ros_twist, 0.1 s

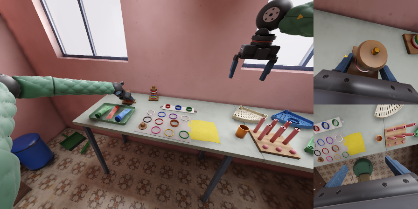R 710 -235 375, 0 0 -100, 0 -100 0, 110. L 933 483 34, 65 -3 -76, -4 -100 0, 72. Base. Camera 149 24 543, 81 21 -55, 25 -97 0

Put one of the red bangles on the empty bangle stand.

right_twist: {linear: {x: 0.000, y: 0.000, z: 0.000}, angular: {x: 0.00, y: 0.00, z: 0.00}}
right_gripper: {position: 0.110}
left_twist: {linear: {x: 0.000, y: 0.000, z: 0.000}, angular: {x: 0.00, y: 0.00, z: 0.00}}
left_gripper: {position: 0.072}
cmd_vel: {linear: {x: 0.000, y: 0.000}, angular: {z: 0.00}}
